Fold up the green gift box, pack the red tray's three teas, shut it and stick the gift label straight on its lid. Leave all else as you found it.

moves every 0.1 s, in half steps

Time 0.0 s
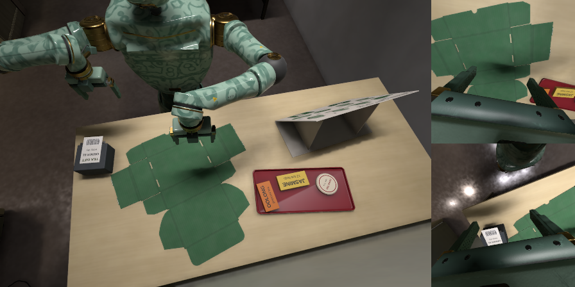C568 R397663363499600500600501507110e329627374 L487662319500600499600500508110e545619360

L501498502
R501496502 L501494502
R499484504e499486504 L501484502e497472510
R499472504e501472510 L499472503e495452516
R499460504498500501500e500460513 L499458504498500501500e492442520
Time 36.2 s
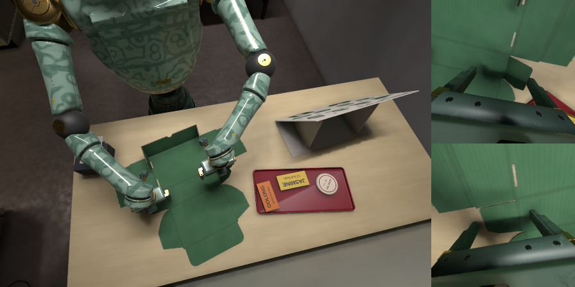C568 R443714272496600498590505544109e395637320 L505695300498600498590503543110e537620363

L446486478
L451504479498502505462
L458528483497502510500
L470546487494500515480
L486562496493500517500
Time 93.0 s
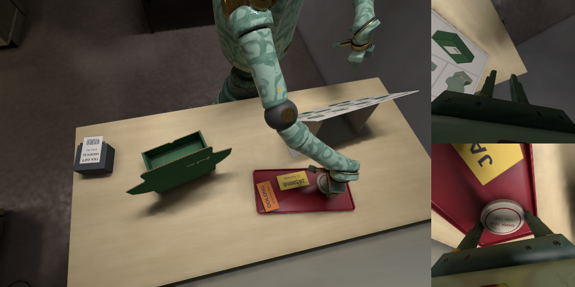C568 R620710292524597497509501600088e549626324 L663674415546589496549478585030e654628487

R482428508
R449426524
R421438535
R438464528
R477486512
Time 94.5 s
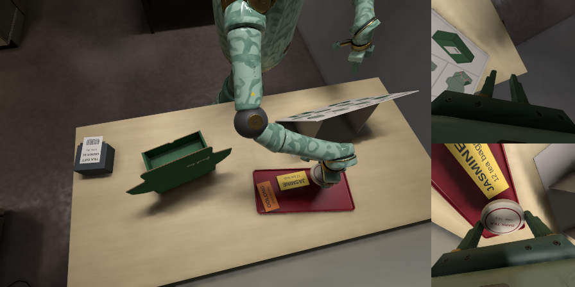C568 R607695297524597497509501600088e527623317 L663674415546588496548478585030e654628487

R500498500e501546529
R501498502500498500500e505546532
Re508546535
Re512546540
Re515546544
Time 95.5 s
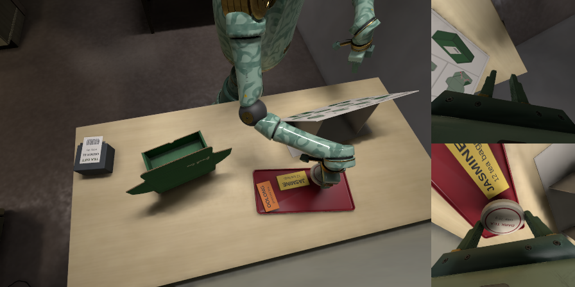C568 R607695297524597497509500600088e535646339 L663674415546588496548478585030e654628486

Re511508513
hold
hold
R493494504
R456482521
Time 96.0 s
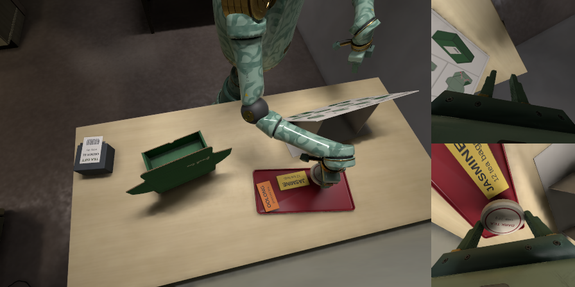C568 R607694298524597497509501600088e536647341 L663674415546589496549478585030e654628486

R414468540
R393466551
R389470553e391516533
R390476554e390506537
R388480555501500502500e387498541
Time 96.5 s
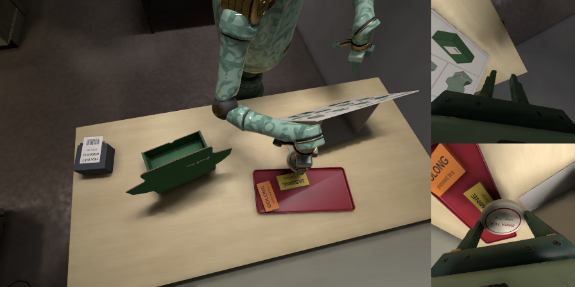C568 R580686310525597496509501600088e508652349 L663674415546589496549478585030e654628487

R388486555e389490546
R386490556e389484559
R386494556e395478572
R383498555e403474586
R383500548e415470597
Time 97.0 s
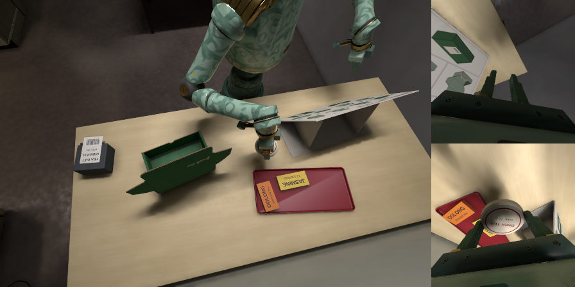C568 R550683324525597496509501600088e480648367 L663674415546589496549478585030e654628487

R383504542e428464605
R379508535e439460607
R377510525500500500500e454458600
R378510508e466460579
R377512493e473464556
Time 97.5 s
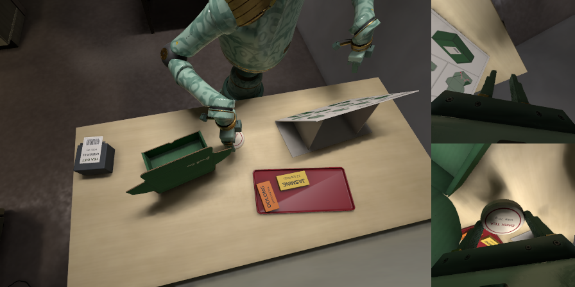C568 R517685331525597497509501600088e465638393 L663674415546588496549478585030e654628487

R380514477e478472529
R381514467e482478508
R382514458e484484491
R389514453498500501500
R410510459
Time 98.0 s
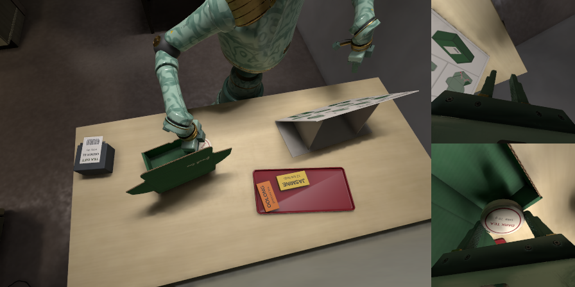C568 R485689321525597497508501600088e460632394 L662674415546588496549478585030e654628487

R433508470
R463504485
hold
R500498500500502500500
hold
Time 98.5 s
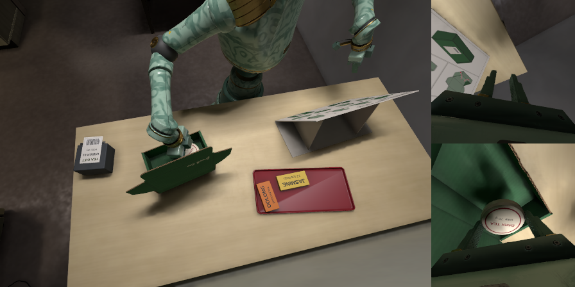C568 R476690317524597497509501600088e459631391 L663674415546588496548478585030e654628487

hold
R500544500
R500586500501500502500e542550494
R502594499
R502580499501502502500
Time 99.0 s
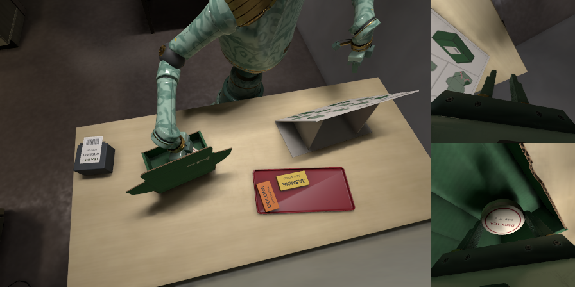C568 R476701317524597497509501600088e466639390 L662674415546588496549478585030e654628487

R500552500
R500526500
R500508500
hold
hold
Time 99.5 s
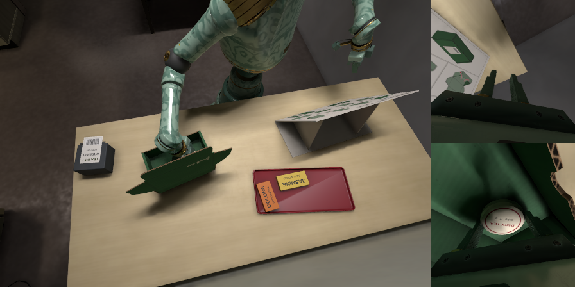C568 R476711317523597497510500600088e469641388 L663674415546588496548478585030e654628487

R500502500500500500512
hold
hold
hold
R501476502
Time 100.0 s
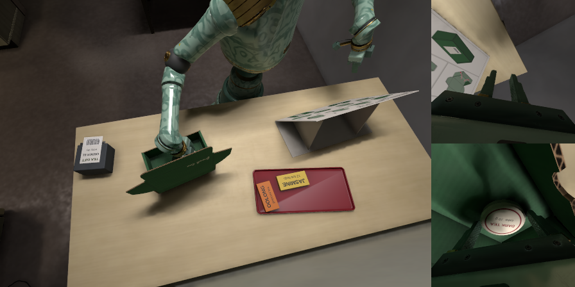C568 R476711317524597498510500600100e469642388 L662674415546588496548478585030e654628487

R501436502
R508408510e464462519
R524398521e464458525
R550408536502498499500e470460531
R579428551502494499500e482468534
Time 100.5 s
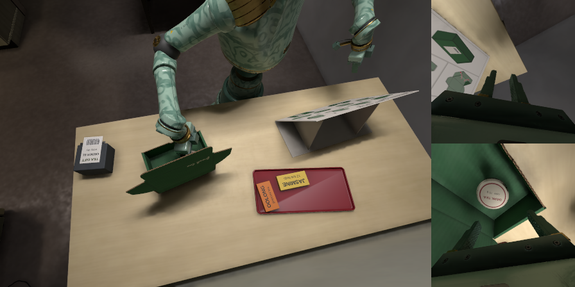C568 R484688323523597497509501600100e460632394 L663674415547588496548478585030e654628486

R598452558502492499497e493482530
R609470558502492499500e500496519
R614486548502490499497e508512499
R619500538502490499500e518528479
R621514520502490499497e528542457
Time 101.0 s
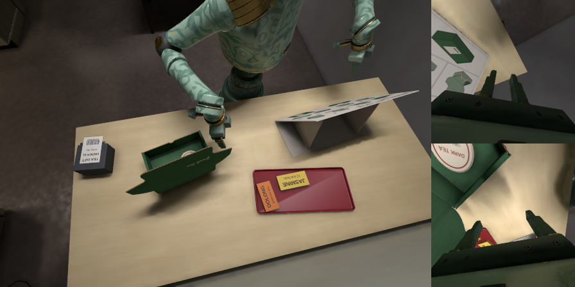C568 R514684335523597500501500600091e462633397 L662674415546588496548478585030e654628486

R621526501502488499500e539554436
R616530482501490497497e551556421
R614530468499490498500e561554414
R611526454500490500497e571550406
R609520442500490500500e581542403
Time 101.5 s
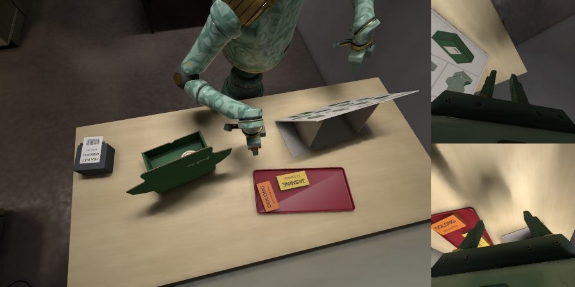C568 R545692328523597502492500600085e477647375 L662674415546588496548478585030e654628486

R604514433499490498497e584530406
R599506426499490498500e589520408
R598500420499490498497e595510413
R594498417499490498500e599500420
R592500416499492498497e604494427
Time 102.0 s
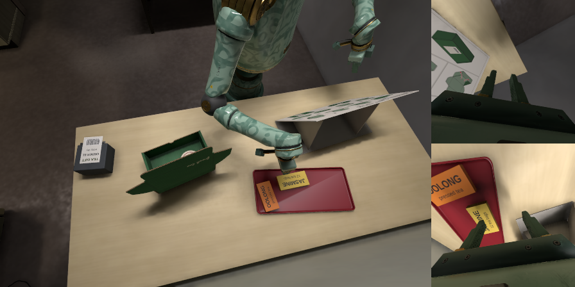C568 R571694307522597505482499598076e502652351 L663674415547588496548478585030e654628487

R589502415499492498500e607486436
R574514431499494498497
R545532457
R519534481
R504518494
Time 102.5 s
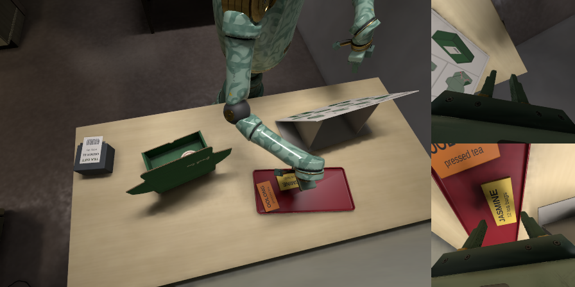C568 R585700294522597506479499598073e521649341 L663674415546588496549478585030e654628486

hold
R501500502
hold
R496520501499500498503
R487556500499502498500
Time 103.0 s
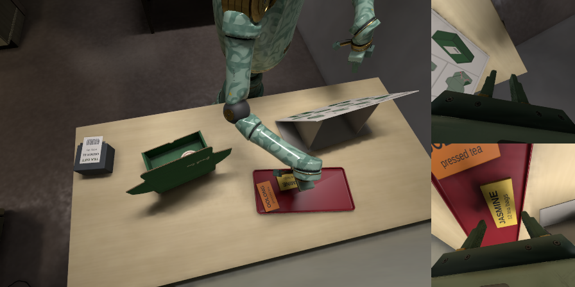C568 R584704295523597505479500598076e521649342 L663674415546588496549478585030e654628487

R485568499499502498497
R492546501
R497522503498500501497
hold
R501500502500500500497
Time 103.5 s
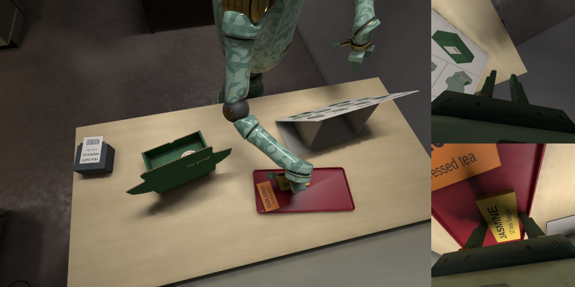C568 R583713295523597504479500598067e521650344 L663674415546588496548478585030e654628487

hold
R500498500500500500497
hold
R500500500500500500497
hold
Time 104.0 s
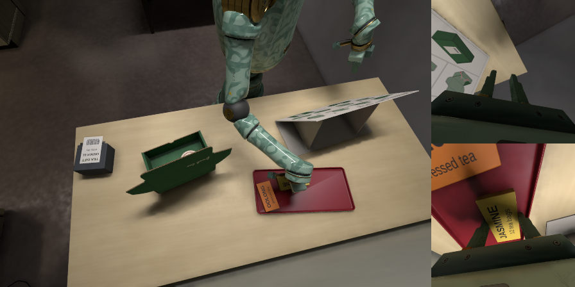C568 R583713295523597505479500598061e521650344 L663674415546588496548478585030e654628487

R500500500500500500497
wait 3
R498492501
R498482501
R495460504
R489436510
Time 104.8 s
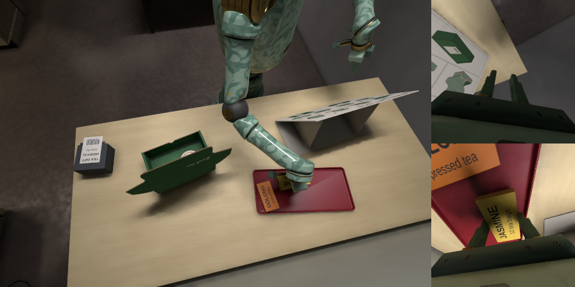C568 R582708295523597505479500598060e519650344 L663674415546588496549478585030e654628487

R465428529500506500500e452506514
R432438555500514500500e418512538
R408452571500524500500e395510559
R399462575502534499500e391502571
R396470573502538499500e397496582
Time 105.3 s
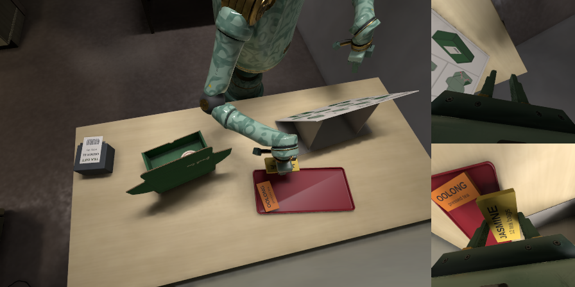C568 R567694307524597500493502600060e498652355 L663674415546588496548478585030e654628487

R392474573503540501500e403490592
R390478567503542501500e412482602
R385482565503542501500e420474614
R381486560500542500500e434468624
R378490552500542500500e447460630
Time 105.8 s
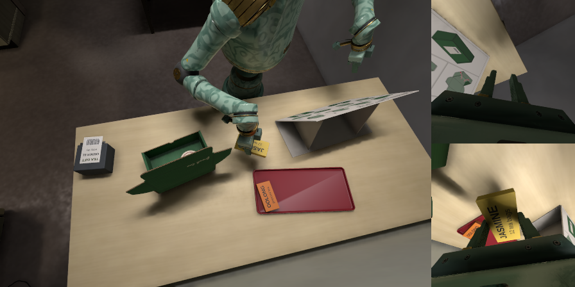C568 R534686326523597490535501594060e475647384 L662674415546589496549478585030e654628487

R376494544500542500500e464452624
R371498536501542502500e477450618
R368502528501540502500e490454601
R367506520500542500500e497458584
R369510507500542500500e498466558
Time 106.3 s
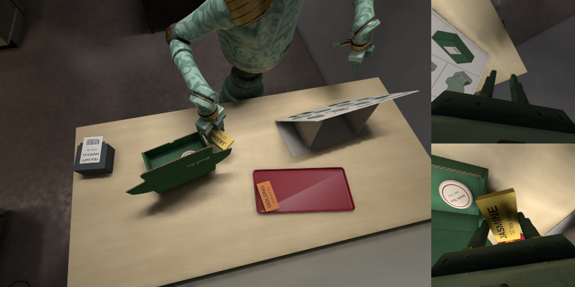C568 R500686334518597482567501574060e469634413 L662674415546588496549478585030e654628487

R368512496500542500500e496474531
R368512479500542500500e488484502
R374512458500542500500e483498474
R389510434500534500500e474506443
R408510411499520503500e468508414
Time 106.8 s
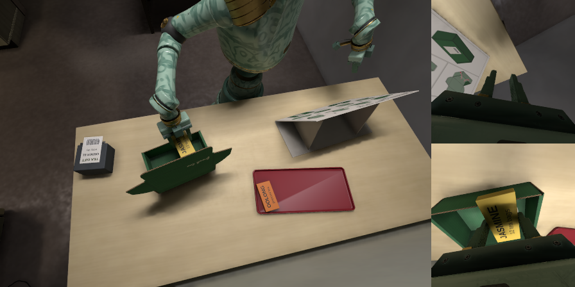C568 R466688326511597477589501545060e465631411 L662674415546588496549478585030e654628487

R427506404499510503500e470504405
R449502418e478502417
R471500445
R489500474
hold
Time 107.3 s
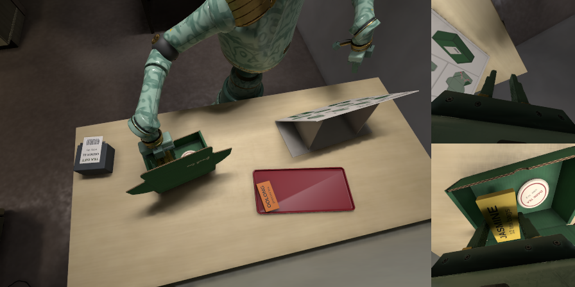C568 R454690309509597476591502541060e460631393 L662674415546588496549478585030e654628487

hold
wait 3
R502500499
hold
hold
hold
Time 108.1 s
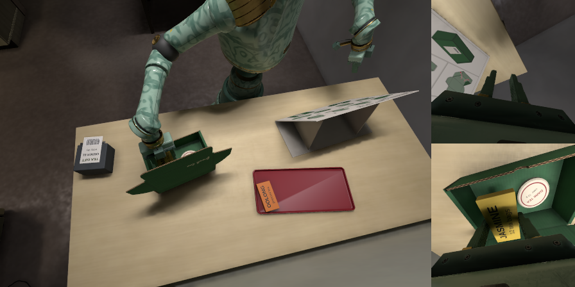C568 R454690309509597476591502541060e460632393 L662674415546588496548478585030e654628486

R497542499
R495584498
R495594498503500501500
R495578498
R497552499
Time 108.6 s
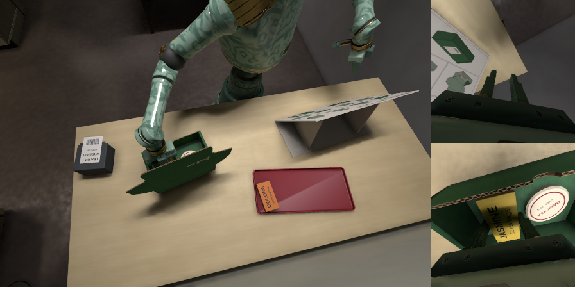C568 R453707308509597477591502542060e465638389 L662674415546588496549478585030e654628487

R499526503
R499508503
hold
hold
R500500500500500500512
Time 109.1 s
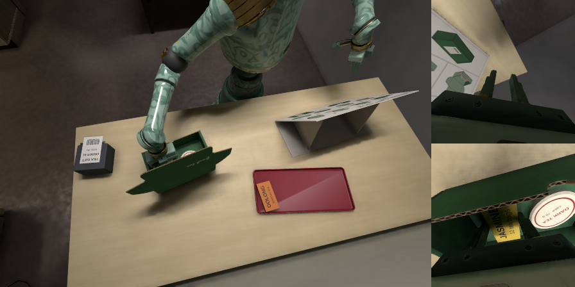C568 R453711308508597477591502542060e467640388 L663674415546588496548478585030e654628487

hold
hold
hold
R500492500e503502501
R501454502e491488511
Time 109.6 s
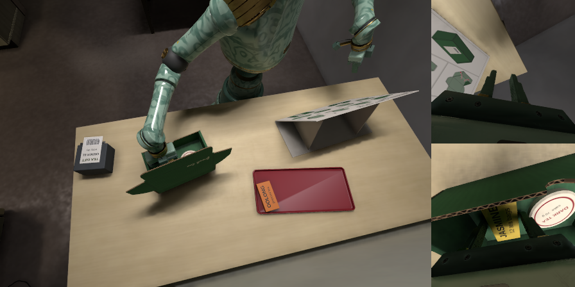C568 R453709308508597477591502541072e467640388 L662674415546588496548478585030e654628487

R506416504e474470522
R528404514e470464531
R556410521e477468537
R587434532502500499500e492482539
R612460538e506498536
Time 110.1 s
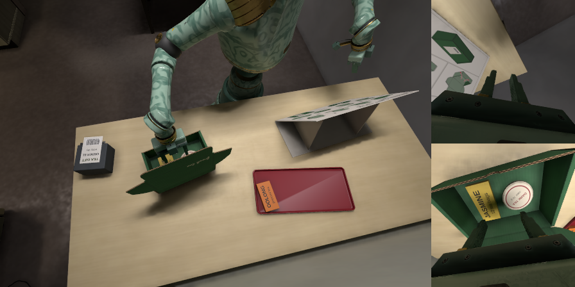C568 R468688313508597477591503541072e462633397 L662674415546588496548478585030e654628486

R621476539502502499500e516510528
R623484538502504499497e520516521
R625490538502504499500e525524511
R629496536502504499500e532532502
R629500530502504499500e541542490
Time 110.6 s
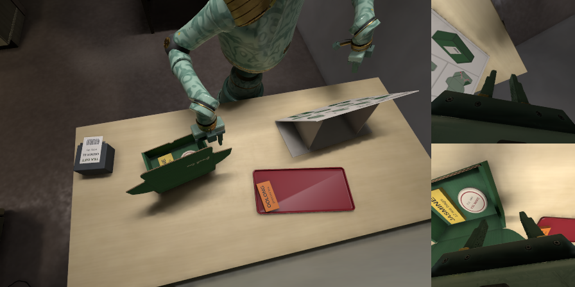C568 R501685323506597477593503537069e468638402 L663673415547588496548478585030e654628486

R627506524502504499500
R627514512500504500500
R627522495500504500500e578562456
R614528463499504498497e588560436
R599528432501504497500
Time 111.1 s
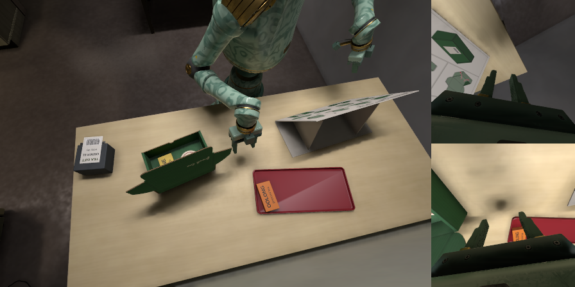C568 R533691321506597476594503533066e486653392 L663674415546588496549478585030e654628486

R580518405500504500500
R564502391500504500500
R556488386499504498500
R553484383499504498500
R551494383499504498500
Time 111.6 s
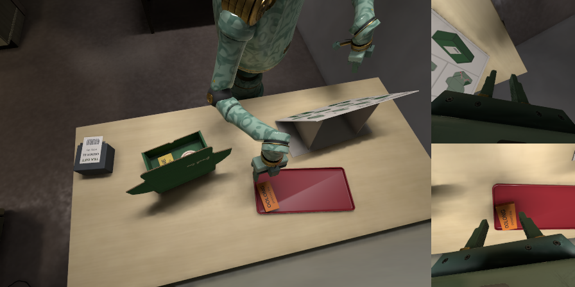C568 R551691291505597476596503529066e507658363 L663674415547588496548478585030e654628487

R547510391499504498500
R529532429
R511546469497502499500
R500536494
hold
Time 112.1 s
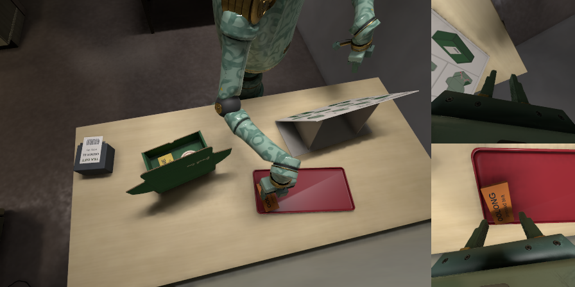C568 R557699278504597476596503527066e514654350 L662674415546588496549478585030e654628487

hold
hold
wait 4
R499498503
hold
hold
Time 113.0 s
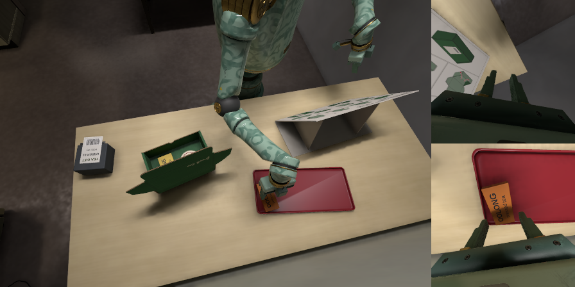C568 R556699279505597475596502527066e514654351 L663674415546588496548478585030e654628486

R500500500
R502522493500500500505
R506560479
R504568475497502499497
R499548485
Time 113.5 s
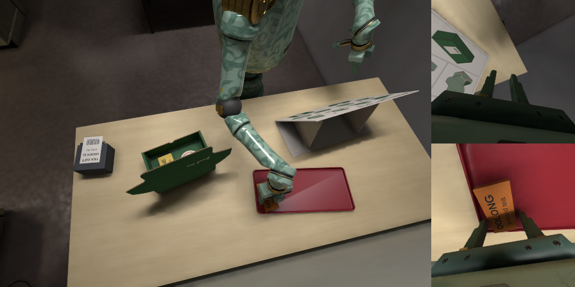C568 R557709275505597475596502527068e515653349 L663674415546588496549478585030e654628487

R497520497500500500497
R497506503500500500500
R499500503500500500497
R500500500
R500498500500500500497
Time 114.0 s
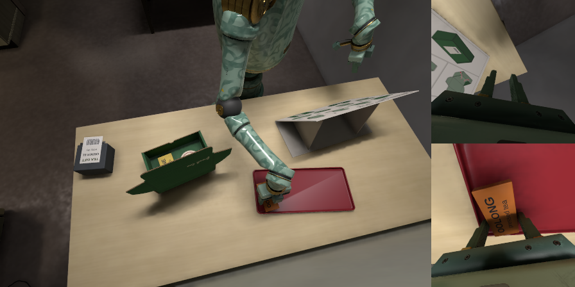C568 R557712275504597475596502527059e515653348 L663674415546588496548478585030e654628487

hold
R500500500500500500497
R500500500
hold
hold
R500494500
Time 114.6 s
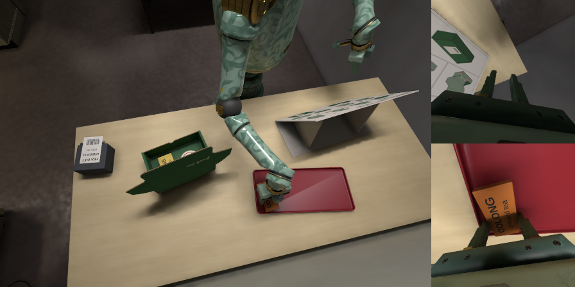C568 R557712275504597475596503527057e515653348 L663674415546588496548478585030e654628487

R500482500
R499460503
R496434508
R492428532500498500500
R481440574
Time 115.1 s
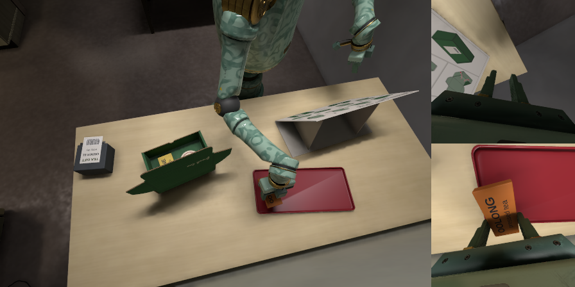C568 R556698280505597475596502527057e514654351 L663674415546588496548478585030e654628486

R470460605500496500500
R462478617500496500500
R455492617500496500500
R448498615501496502500
R439498612503496501500
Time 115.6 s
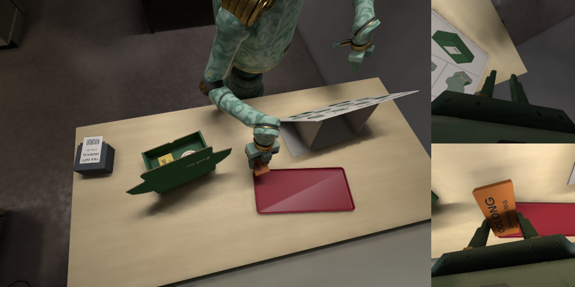C568 R544693310506596474595502531057e500658376 L663674415546589496548478585030e654628486

R427496603503496501500e415472599
R412494589502496499500
R398490573502494499500
R389486553
R383484534500496500500
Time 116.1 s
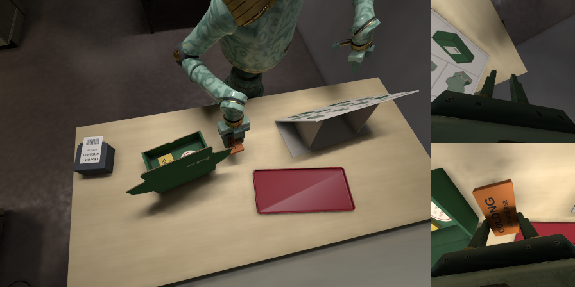C568 R518690329507597475594502535057e476645400 L662674415546588496549478585030e654628487

R376484515500496500500
R379484497500496500500e446432533
R378488482500496500500e474460524
R382492469500496500500e492488509
R385496455498496501500e495500485
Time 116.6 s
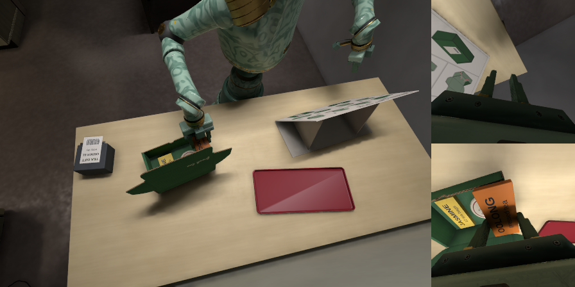C568 R485687325509597476592501539057e464631409 L663674415546589496549478585030e654628487

R390502443499496503500e485500461
R395508434499496503500e479496444
R399510427e477496432
R412508433e481496432
R429508446e489498443
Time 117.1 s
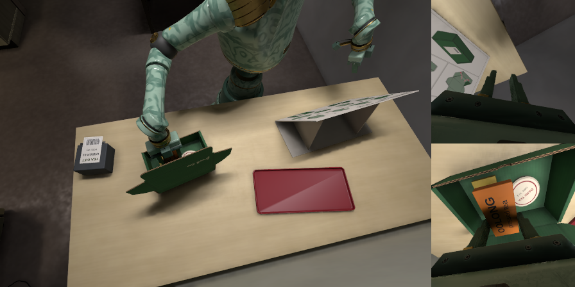C568 R458688308509597476591502542057e459630394 L662674415546588496549478585030e654628487

R454504465
R482502485
hold
R500500500500500500500
hold
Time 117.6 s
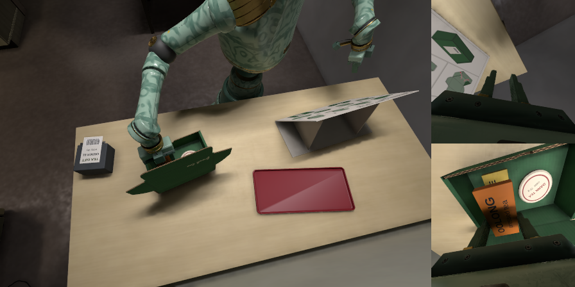C568 R454689304509597476591502542057e458630389 L663674415546588496548478585030e654628487

hold
R501536502
R501570504501500502500
R503578503
R501564502
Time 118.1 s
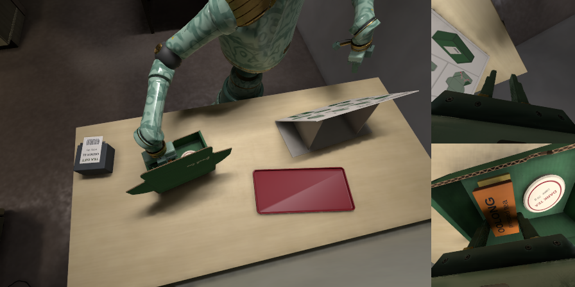C568 R455702305508597477591502542057e462635388 L662674415546588496549478585030e654628486

R501544502
R501524502
hold
R499502503503500501500
hold
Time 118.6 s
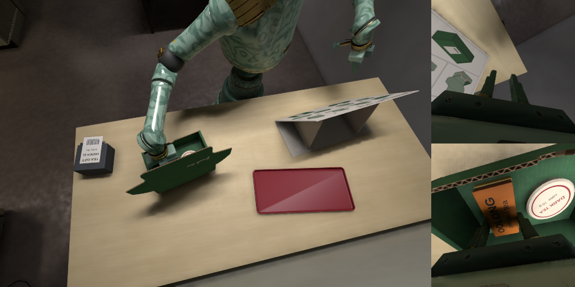C568 R455707305508597477591503542058e464637386 L663674415546588496548478585030e654628487

hold
R498502501500500500512
hold
hold
hold
